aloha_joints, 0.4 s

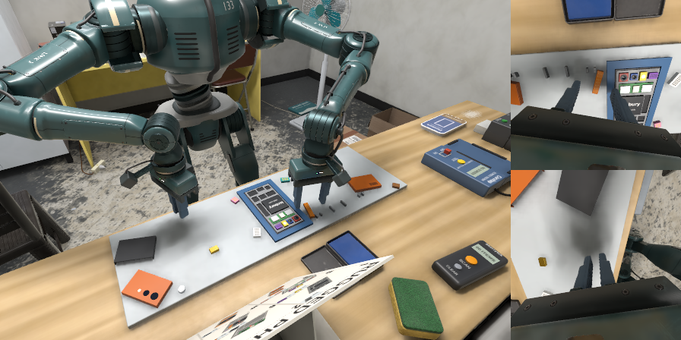R joints 73 55 -93 118 -106 80 -43, 377 -215 55, 0 0 -100, -95 -31 0, 14. L joints 80 21 -99 81 83 -76 44, 498 75 44, 0 0 -100, -29 -96 0, 56. Torso joints 404. Base. Camera 869 -296 533, -68 40 -61, 51 86 -1
[1.402, 0.365, -1.730, 1.408, 1.450, -1.331, 0.772, 0.51, 1.280, 0.967, -1.627, 2.065, -1.858, 1.394, -0.754, 0.12, 0.404, 0.000, 0.000, 0.000]

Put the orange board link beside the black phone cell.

[1.399, 0.361, -1.731, 1.405, 1.447, -1.328, 0.773, 0.14, 1.280, 0.966, -1.628, 2.065, -1.858, 1.394, -0.753, 0.12, 0.404, 0.000, 0.000, 0.000]
